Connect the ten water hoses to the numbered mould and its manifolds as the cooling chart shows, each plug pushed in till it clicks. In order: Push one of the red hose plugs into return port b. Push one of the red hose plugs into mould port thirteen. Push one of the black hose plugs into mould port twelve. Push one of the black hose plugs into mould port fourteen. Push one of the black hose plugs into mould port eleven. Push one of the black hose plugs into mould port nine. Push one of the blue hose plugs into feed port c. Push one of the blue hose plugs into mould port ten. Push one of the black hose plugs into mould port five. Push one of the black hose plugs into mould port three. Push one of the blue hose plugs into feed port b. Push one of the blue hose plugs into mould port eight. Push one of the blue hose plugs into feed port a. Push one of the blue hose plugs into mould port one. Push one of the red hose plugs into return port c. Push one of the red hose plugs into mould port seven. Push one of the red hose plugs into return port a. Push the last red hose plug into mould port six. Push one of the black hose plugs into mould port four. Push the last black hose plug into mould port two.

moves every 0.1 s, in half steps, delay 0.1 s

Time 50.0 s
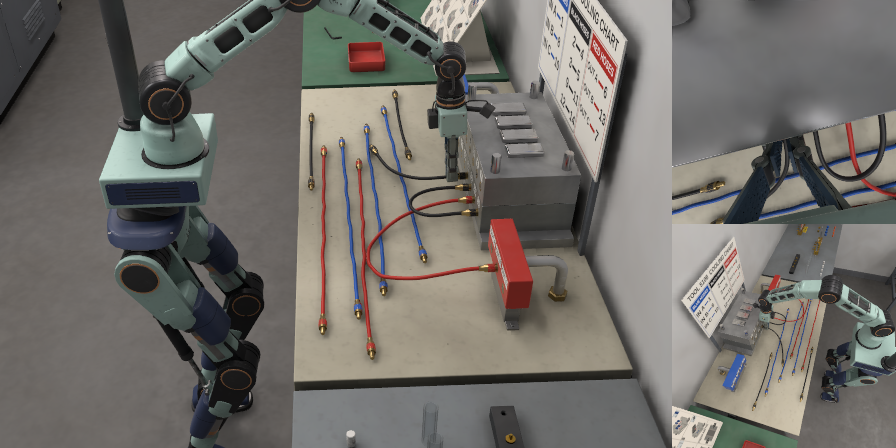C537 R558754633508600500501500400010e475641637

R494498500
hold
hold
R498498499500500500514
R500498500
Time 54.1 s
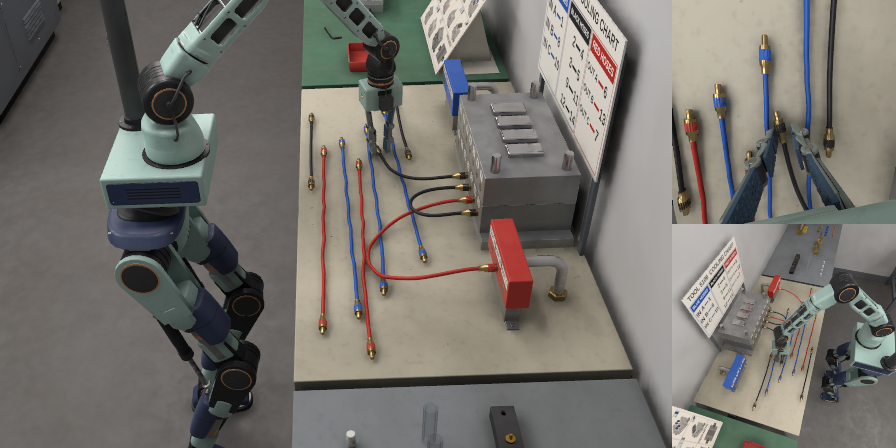C537 R518763679499600504596500528024e465632644

R502510486
R501508490
hold
R501500498
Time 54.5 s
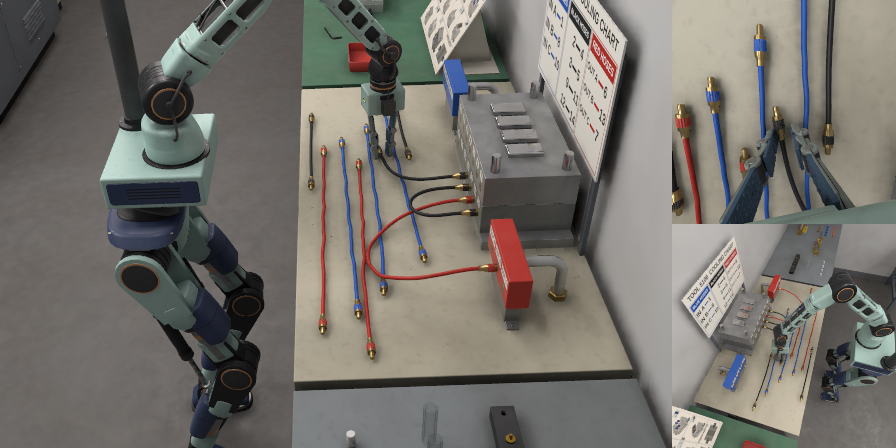C537 R519765676499600504596500528024e466632643

hold
hold
hold
hold
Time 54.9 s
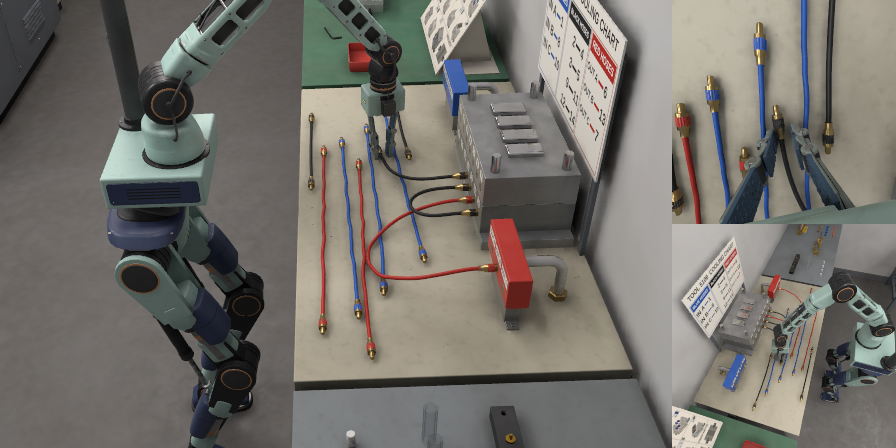C537 R519765676499600504596500528024e466632643

R499500498500506500500
R495500494498512499500
R494500494498514499500
R495500496500512500500
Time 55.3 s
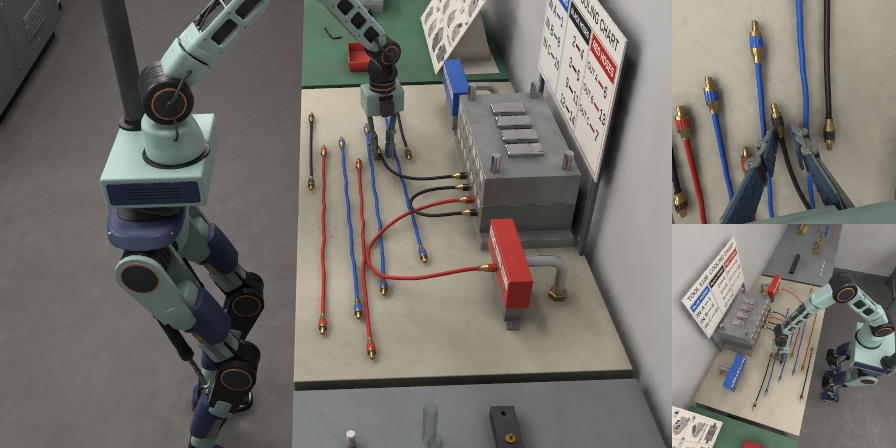C537 R518765675499600503597500522024e466632644

hold
R500500500500502500500
R500500500
hold
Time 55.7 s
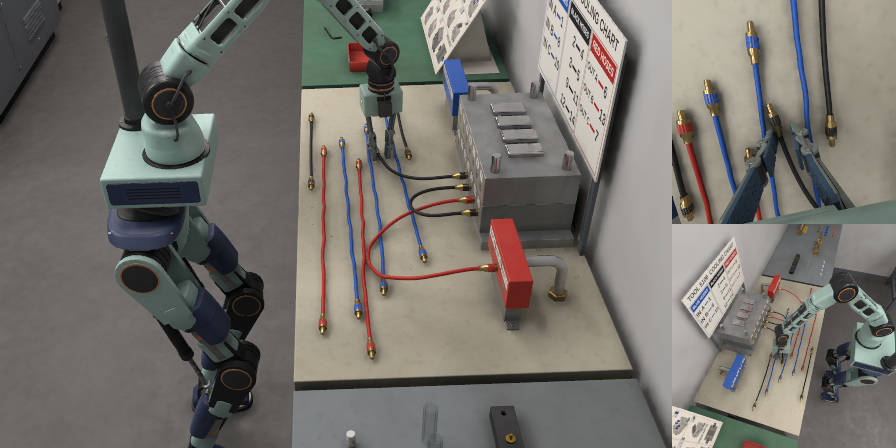C537 R518765675499600503598500518024e465631644

R500500500500500500476
hold
hold
hold
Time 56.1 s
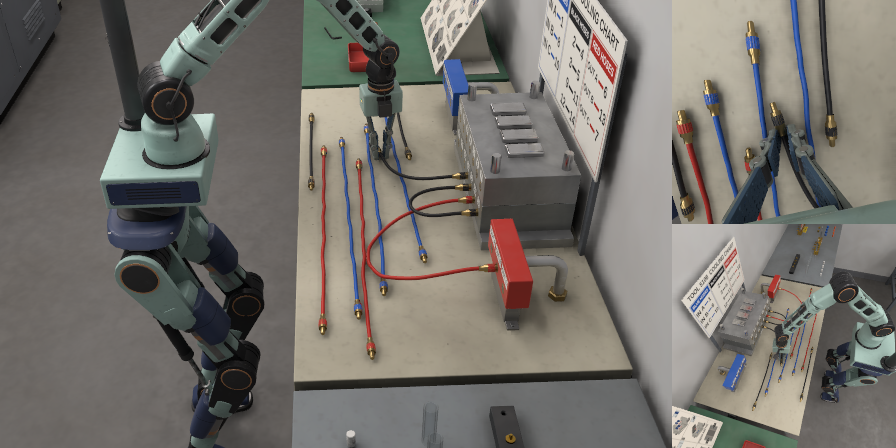C537 R518765675499600503598500518010e465631644

hold
hold
R500494500500502500500
R500468500500506500500
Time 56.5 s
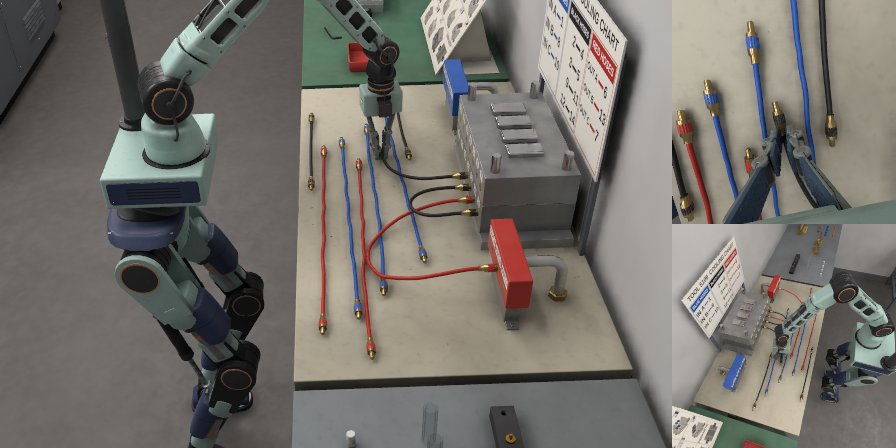C537 R518764675499600503598500518009e465631644

R501440498500514500500
R509424492500532500500
R516426488502548501500
R524452484502556501500
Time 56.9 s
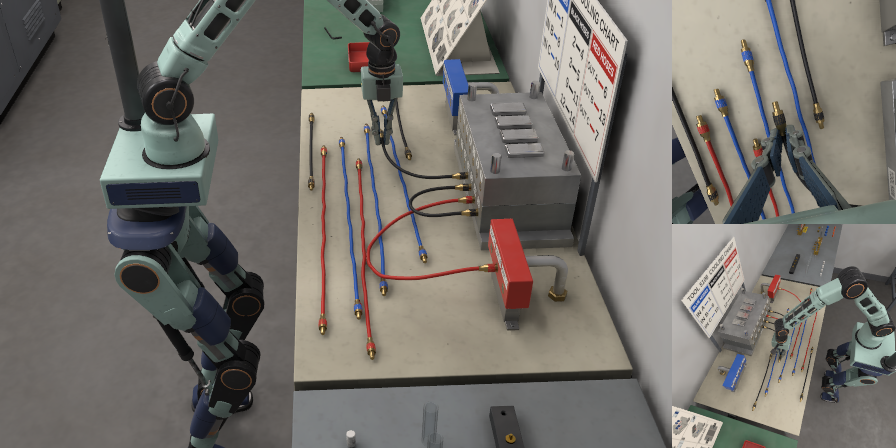C537 R520750673500600504600500495009e458624642

R529480480502560501500
R529496480502560501500
R531498480502562499500
R529498480501562496500
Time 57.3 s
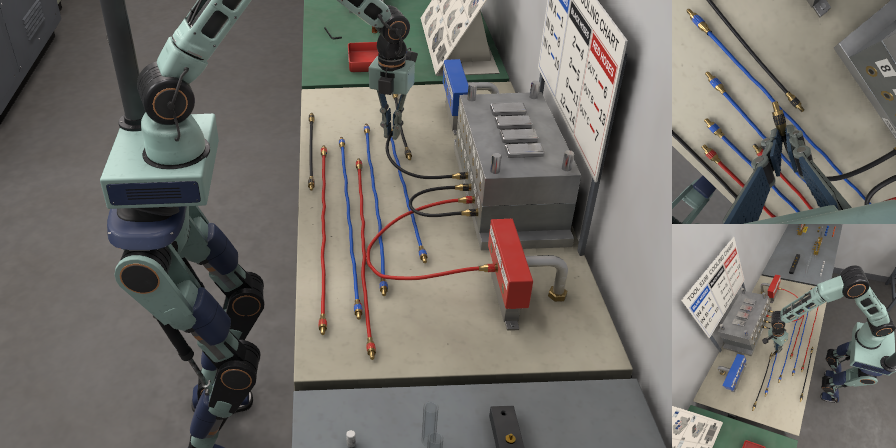C537 R525747670501600504590501456009e458624643

R529498480501562496500
R529498480501562496500e502508520
R530498478501562496500e504510520
R530498478501562496500e505512516
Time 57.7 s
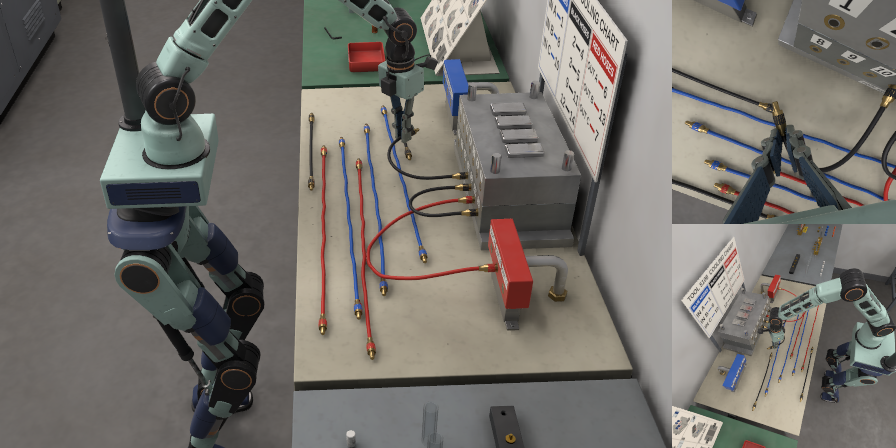C537 R533747665506600503554500416009e459626646

R532500478501562496500e509514517
R540510479501560498500e519524519
R548524479501554498500e531536520
R547534483501538498500
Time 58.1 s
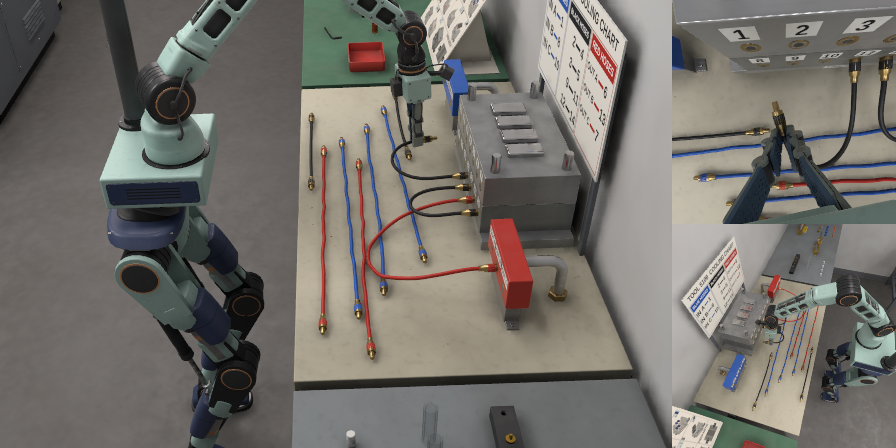C537 R542749660508600501512500401009e463632650

R539534489501522498500
R523520494499510498500
hold
R500498500501500498500
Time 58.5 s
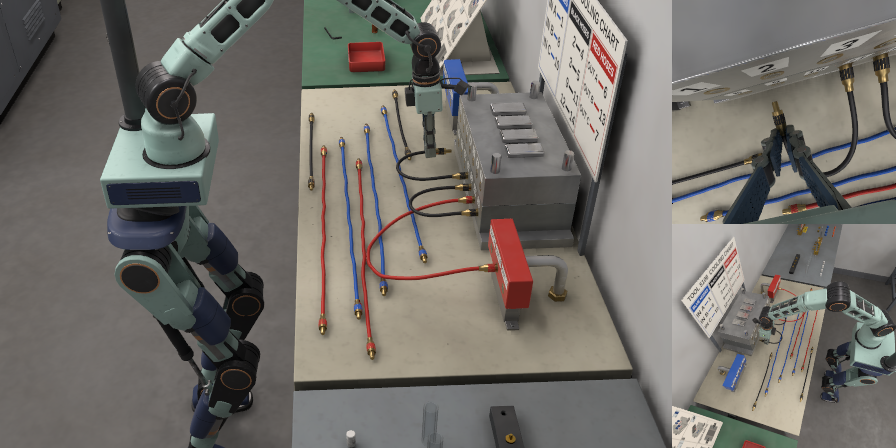C537 R547754659508600500501500400009e467637652

hold
hold
R511502491
R522504482
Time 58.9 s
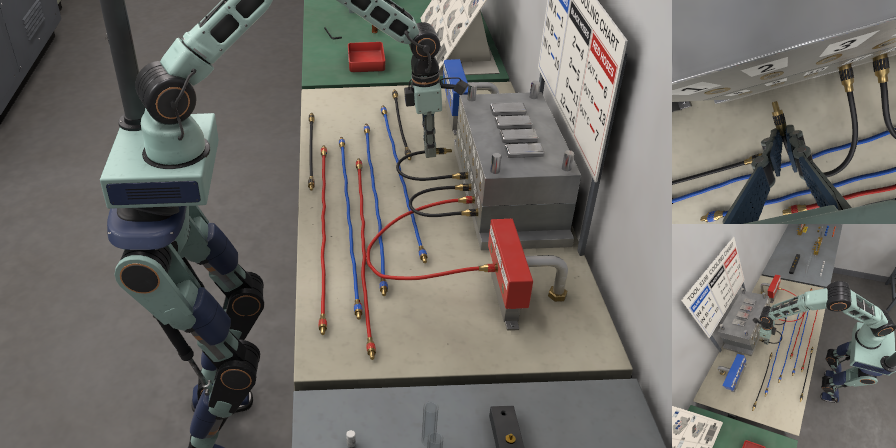C537 R548754659509600500501500400009e467637651

R524504482
R519502491501500498500
R517498499
R516500501
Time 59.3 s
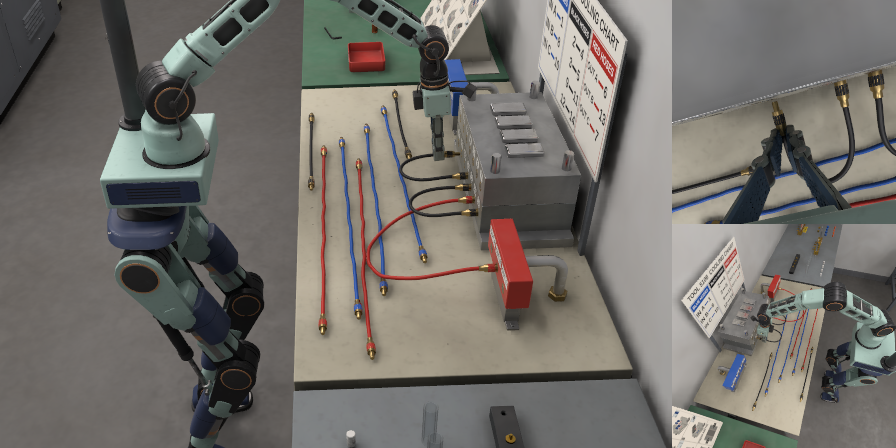C537 R553754656509600500501500400009e471640650

R519500500
R521498498499500498500
R526496497
R530496499499500496500
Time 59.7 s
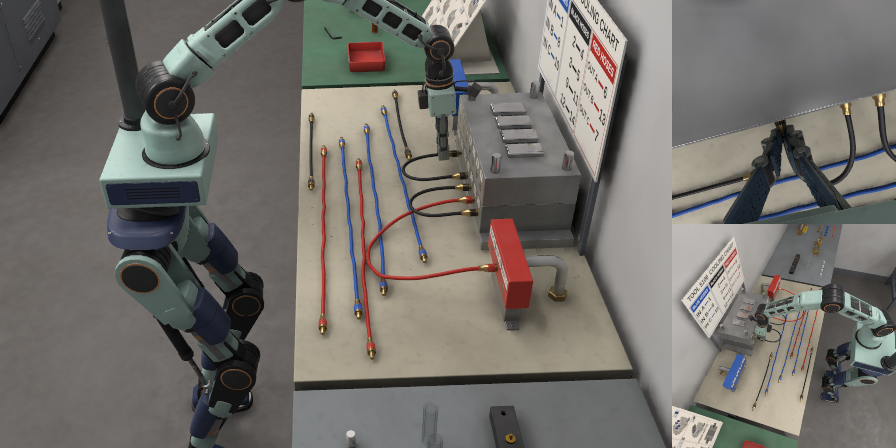C537 R555754656508600500501500400009e473643650

R536496499
R539494497
R532494497500500492500
R530496499
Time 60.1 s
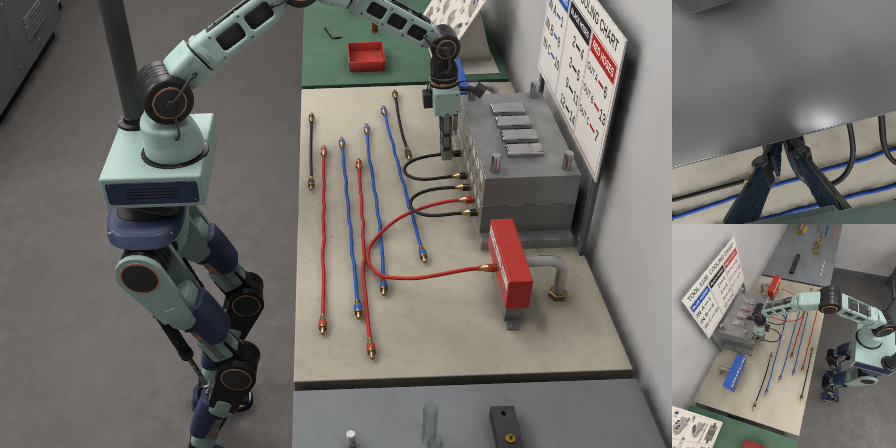C537 R557754656507600500501500400009e475646649

R513496498500500492500
R496498499
R492498498
R494498498
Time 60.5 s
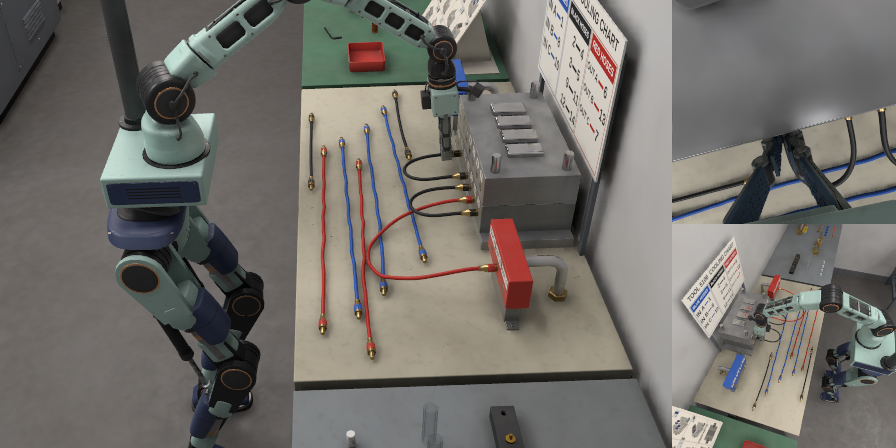C537 R557755656510599500501500400009e473642650

R494498498499500502500
hold
hold
R496498499499502502515
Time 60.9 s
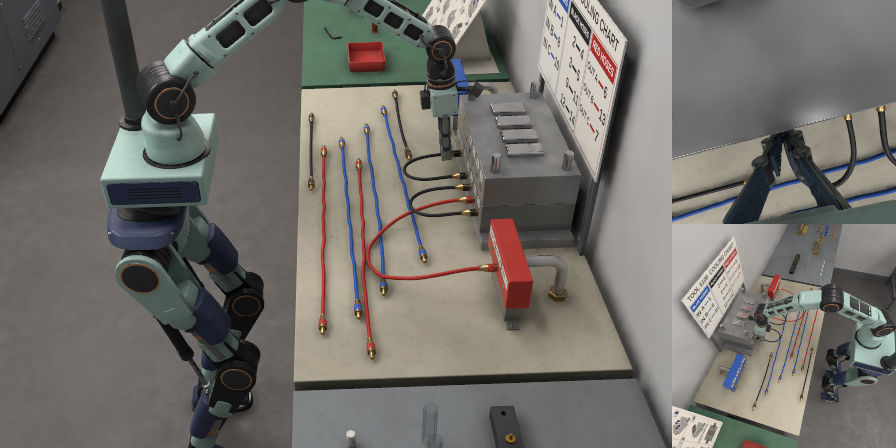C537 R557754656510600500501500400009e473643649

R500498500
R502498501500500500500
R499492502500496500500
R494464506500486500500
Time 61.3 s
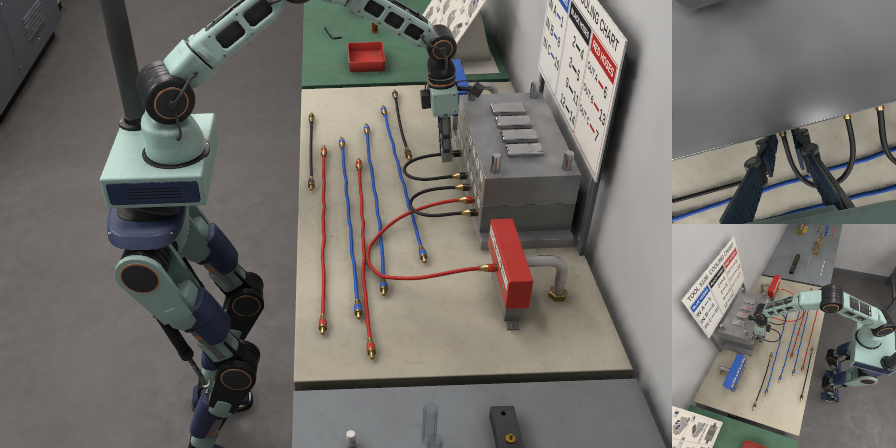C537 R557754656509600500502500400024e473643649

R483440516500470500500
R461444538500452500500
R441464561499440502500
R431480575499434504500
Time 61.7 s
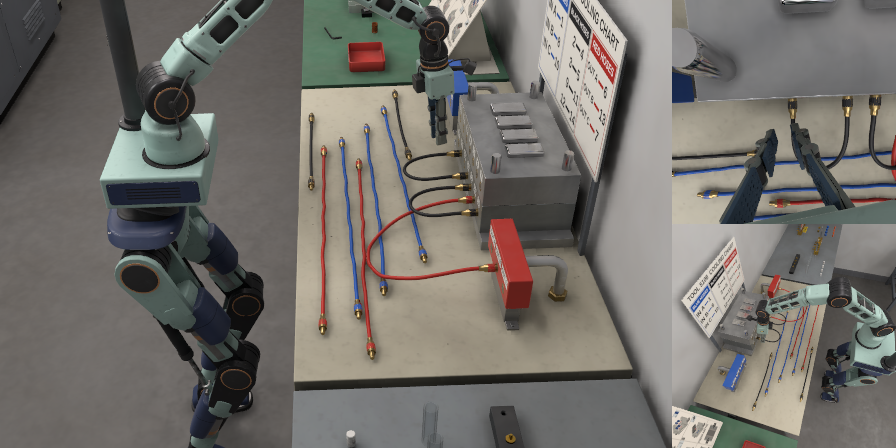C537 R550743662509600503529500404024e468635648

R427488574499434504500
R426492576499432502500
R426492576498434501500
R426492576497434503500
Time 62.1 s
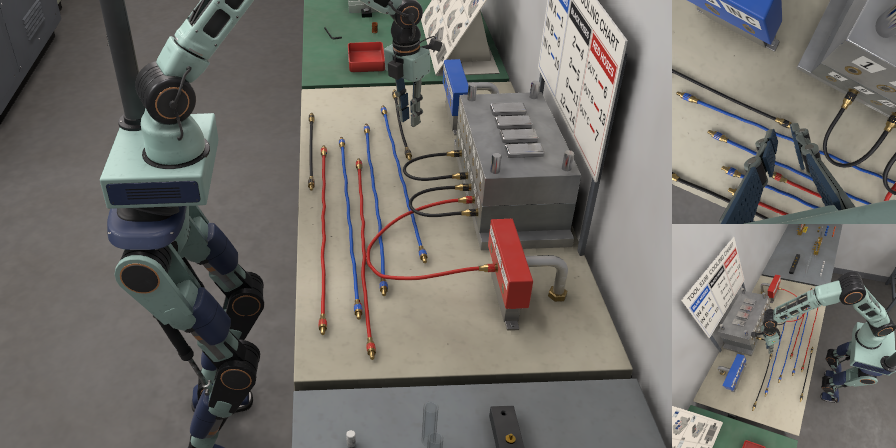C537 R532740681506600506577499436024e457626649

R427492574499434504500
R427492574499434502500e473486513
R432490571499436502500
R441492561499446502500
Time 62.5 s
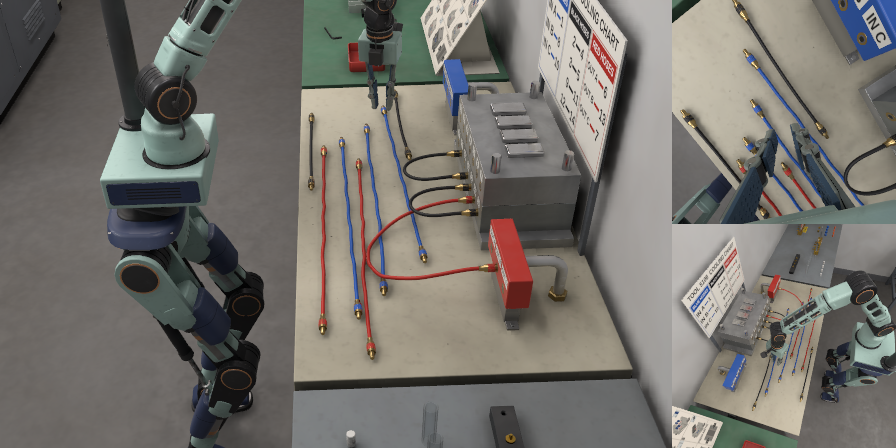C537 R515738697502600507598499481024e451622651

R457496545499460502500
R476498524499478502500
R491500508
hold
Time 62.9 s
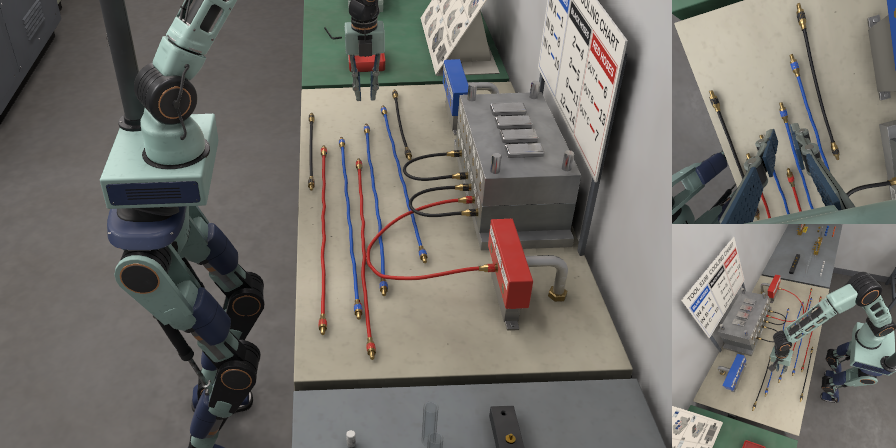C537 R509737703500600506600500501024e450622652

hold
R502528494
R503556490
R505574489
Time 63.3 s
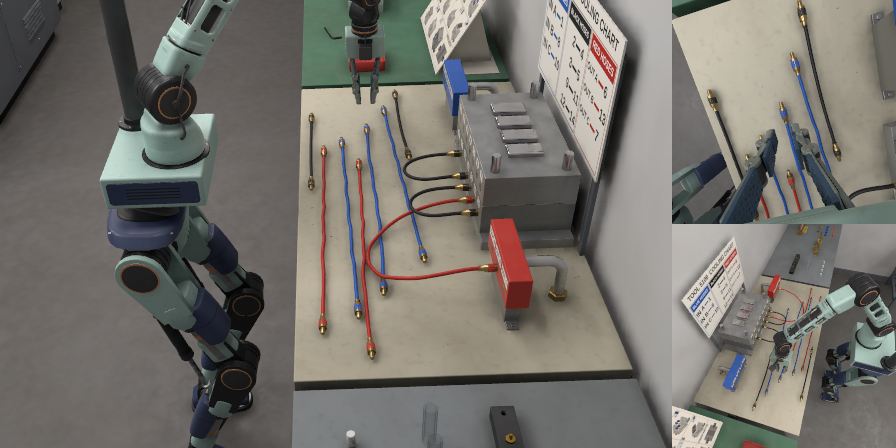C537 R509744702500600506600500500024e452624653

R505580491
R502578494
R501570498
R500550500
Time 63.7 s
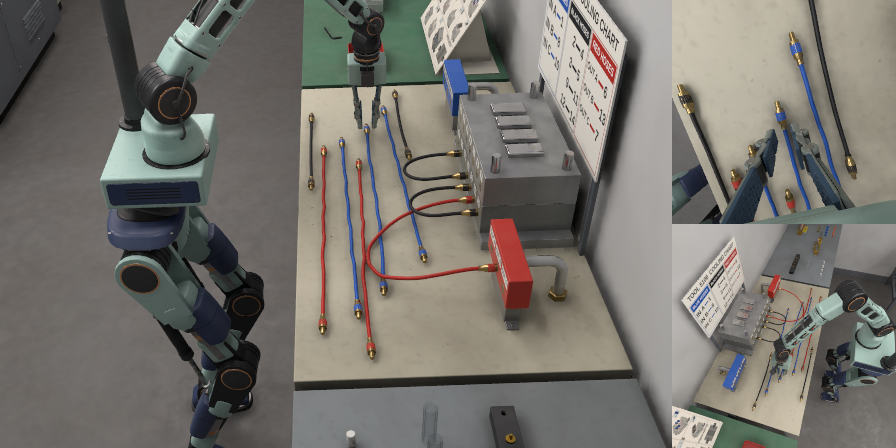C537 R510760700499600506600501500024e459631656

R500534500
R500518500
hold
hold
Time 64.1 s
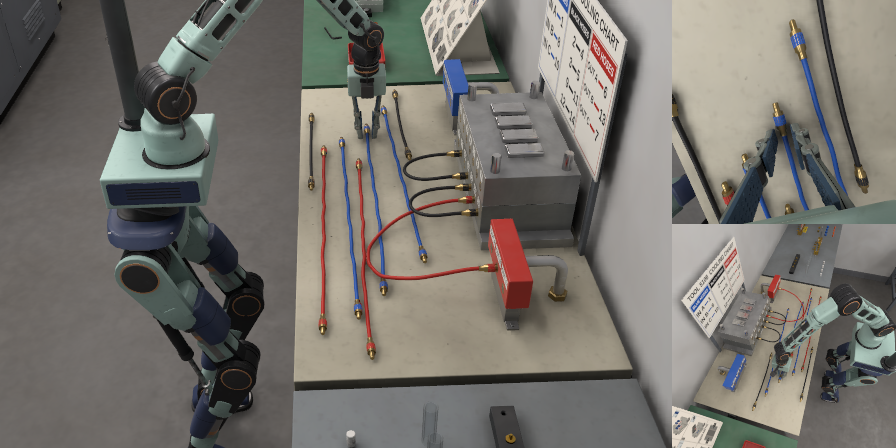C537 R510765700500600506600500500024e461633657

R501502498
R501502496
hold
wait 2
R499502498500500500476
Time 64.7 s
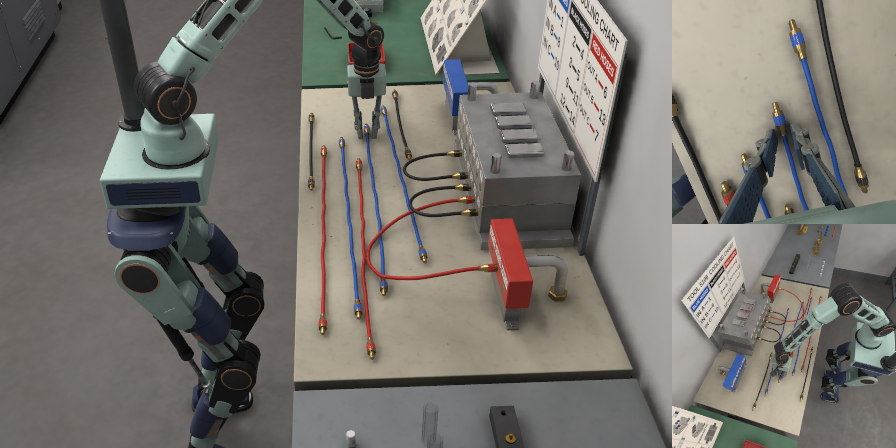C537 R510765700500600507600500500024e461633657

hold
hold
hold
hold
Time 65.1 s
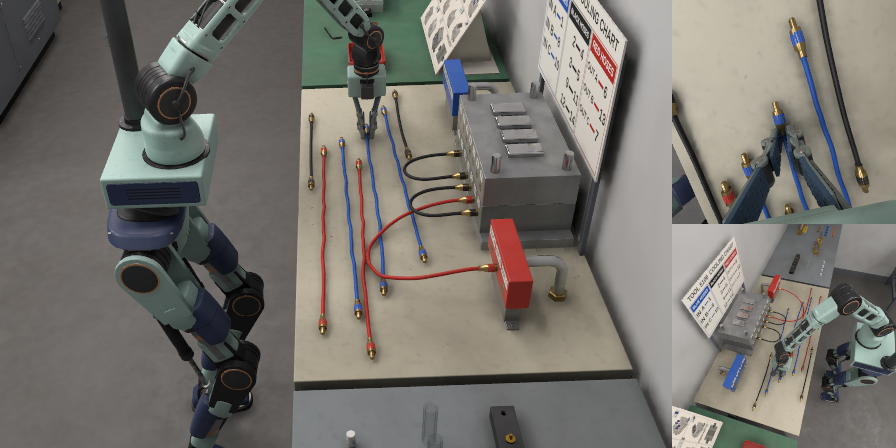C537 R510765700500600507600500500010e461633657

hold
R500484500
R499454502501502498500
R502426515501504498500
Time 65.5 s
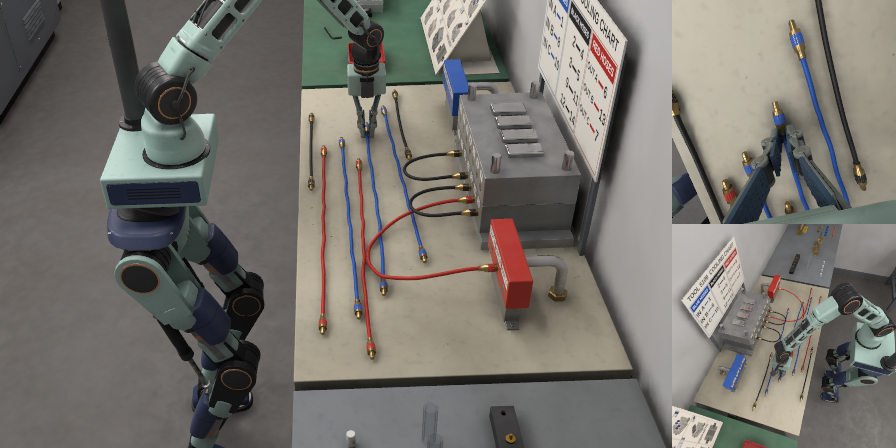C537 R510761700501600507600500499009e459630656

R500412540500508500500
R502420570499514502500
R504446597499520504500
R505464614501522504500
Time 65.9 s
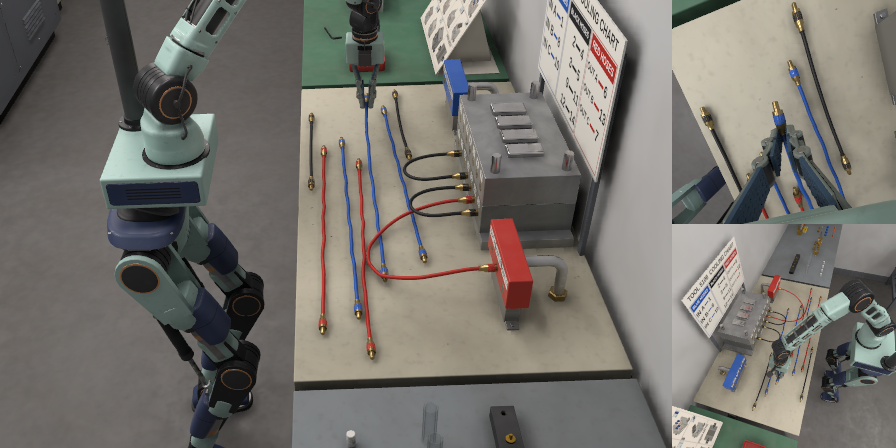C537 R510744714500600507599501489009e454628660

R503472618501524502500e496542566
R507472613504528501500
R512474604504534501500
R524482566503546503500
